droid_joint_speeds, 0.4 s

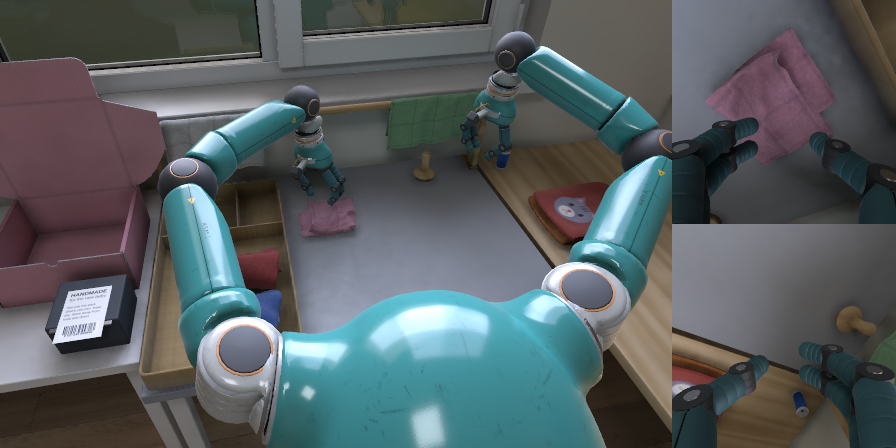R joints 130 83 -68 90 98 -101 9, 586 -316 170, 17 -1 -98, 86 49 14, 26, tips 0 -22 146, 12 21 146, -12 21 147. L joints 132 45 -80 69 -75 87 102, 628 42 68, 2 -15 -99, 65 75 -10, 45, tips 0 32 145, 12 -30 146, -12 -31 147. Torso joints 263. Base. Camera -224 179 721, 74 -15 -65, -20 -98 0

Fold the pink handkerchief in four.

[0.00, 0.00, 0.00, 0.00, 0.00, 0.00, 0.00, 0.79, 0.000, 0.000, 0.000, 0.000, 0.000, 0.000, 0.000, 0.000, 0.000, -0.09, 0.02, 0.11, -0.11, 0.04, 0.01, -0.78, 0.63, 0.000, 0.000, 0.000, 0.000, 0.000, 0.000, 0.000, 0.000, 0.000, 0.000, 0.000, 0.000, 0.000]
